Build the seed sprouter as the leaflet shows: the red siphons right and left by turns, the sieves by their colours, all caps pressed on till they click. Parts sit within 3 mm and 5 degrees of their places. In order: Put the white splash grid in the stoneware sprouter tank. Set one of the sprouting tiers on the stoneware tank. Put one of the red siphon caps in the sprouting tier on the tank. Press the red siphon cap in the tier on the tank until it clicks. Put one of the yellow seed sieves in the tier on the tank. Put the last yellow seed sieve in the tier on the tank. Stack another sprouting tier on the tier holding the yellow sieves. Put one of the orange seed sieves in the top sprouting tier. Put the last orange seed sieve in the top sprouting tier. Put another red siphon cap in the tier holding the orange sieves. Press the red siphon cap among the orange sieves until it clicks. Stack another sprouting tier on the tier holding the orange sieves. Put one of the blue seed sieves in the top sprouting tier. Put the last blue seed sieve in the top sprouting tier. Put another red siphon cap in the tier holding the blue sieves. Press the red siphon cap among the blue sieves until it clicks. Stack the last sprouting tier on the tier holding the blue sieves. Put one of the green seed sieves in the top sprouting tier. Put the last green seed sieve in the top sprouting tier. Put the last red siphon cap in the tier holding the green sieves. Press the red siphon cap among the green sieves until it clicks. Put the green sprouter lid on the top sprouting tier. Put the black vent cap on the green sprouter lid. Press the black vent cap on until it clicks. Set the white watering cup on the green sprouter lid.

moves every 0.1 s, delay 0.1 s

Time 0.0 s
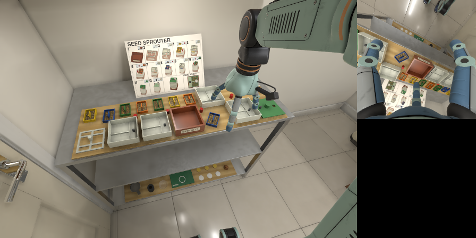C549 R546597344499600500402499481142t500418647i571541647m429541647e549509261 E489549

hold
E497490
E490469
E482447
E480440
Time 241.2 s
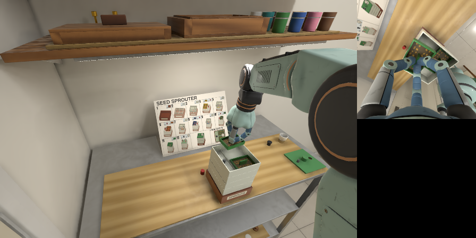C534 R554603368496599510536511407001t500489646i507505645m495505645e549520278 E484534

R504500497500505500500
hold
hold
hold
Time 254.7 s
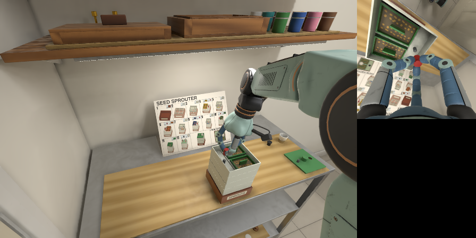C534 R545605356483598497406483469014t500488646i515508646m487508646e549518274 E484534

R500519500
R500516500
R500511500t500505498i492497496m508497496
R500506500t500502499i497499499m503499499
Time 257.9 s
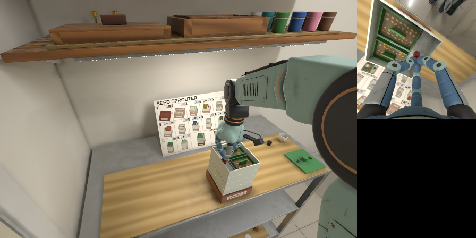C534 R544611355500600501405500469000t500493648i508505648m493504648e547518273 E484534

R500512500i494496496m507495496
R500514500i494496497
R500518500t500509496i491495495m509494495
R500521500
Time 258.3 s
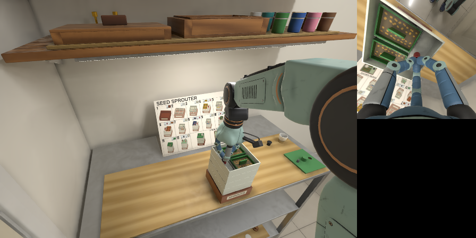C534 R544613356500600502405500469000t500493647i507504647m494504647e547518275 E484534

R500522500
hold
hold
R500517499
R500512499
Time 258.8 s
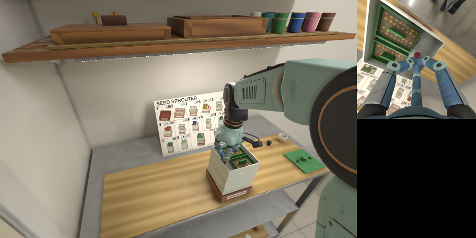C534 R544613356500600502405501469000t500494647i506504646m494505646e547518275 E484534

R500502499
R500493499
R500488499
R500487500i491494495m510493494
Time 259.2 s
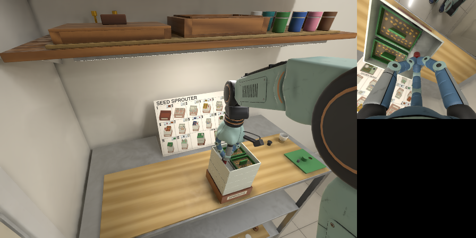C534 R544611355500600501405500469000t500494647i507504647m494504647e547518273 E484534

R500493500t500509495i489493494m511493493
Rt500510495m513492493
Rt500511494i487492492m514491491
Rt500512494m515491491
Rt500513493i485491490m515490489
Rt500507497i493495496m508494495 B500498500
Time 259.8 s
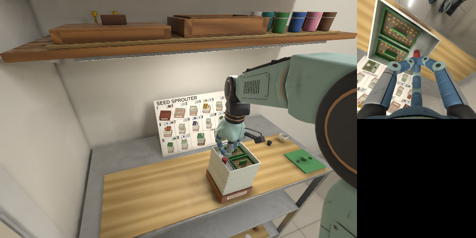C534 R544609355500600501405500469000t500494647i506504647m495504647e547518272 E484534

Rt500504497i495497497m506496496 B500495500
B500492500
Rm506497497 B500488500
B500485500
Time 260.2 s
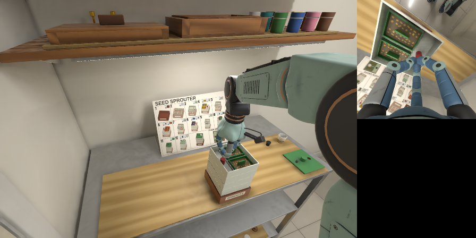C534 R544608355500600501405500469000t500493647i507504647m494504647e546517272 E484534

Rt500505498 B500482500
B500479500
B500476500
B500474500
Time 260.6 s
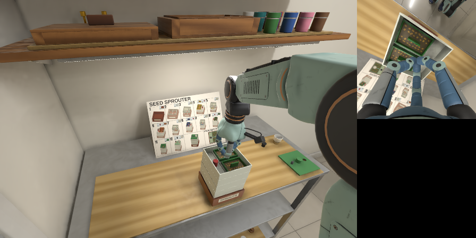C534 R544609355500600501405500469000t500493647i507504647m494504648e546518272 E484534

B500471500
B500469500
B500466500
Rt500504497 B500465500
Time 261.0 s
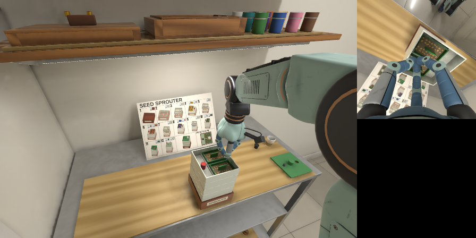C534 R544608355500600501405500469000t500493647i507504647m494504648e545517272 E484534

B500464500
B500462500
Rm505497497 B500462500
Ri495498497 B500461500
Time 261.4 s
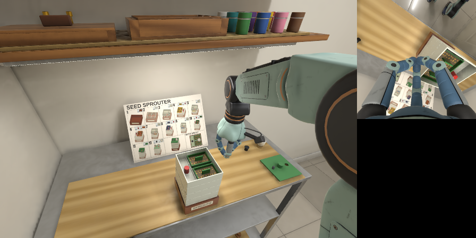C534 R544609355500600501405500469000t500493647i507504647m494504648e545518272 E484534

B500461500
B500462500
B500462500
B500462499
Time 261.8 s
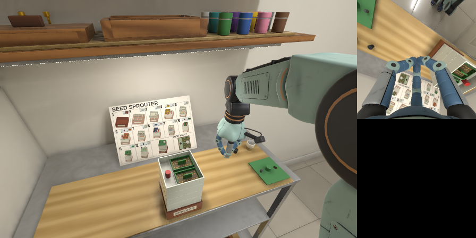C534 R544609355500600501405500469000t500493647i507504647m494504647e545518272 E484534

B500462499
B500464500
B500466500
B500468500
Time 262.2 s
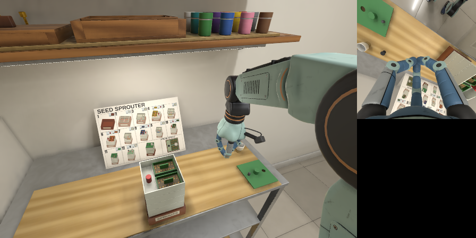C534 R544609355500600501405500469000t500493647i507504647m494504647e545518272 E484534

Rm505498497 B500470500
Rt500504498 B500472500
B500474500
B500477500
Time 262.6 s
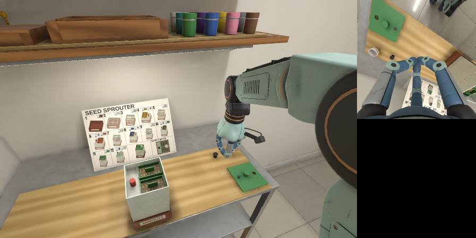C534 R544609355500600501405500469000t500493647i507504647m494504647e545518272 E484534

B500480500
B500483500
R499499500 B500486500
B500489500
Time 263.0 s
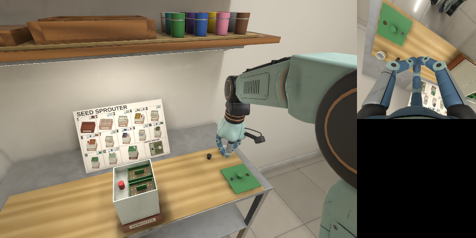C534 R544609355500600501405500469000t500493647i507504647m494504647e546518272 E484534

B500492500
hold
hold
hold
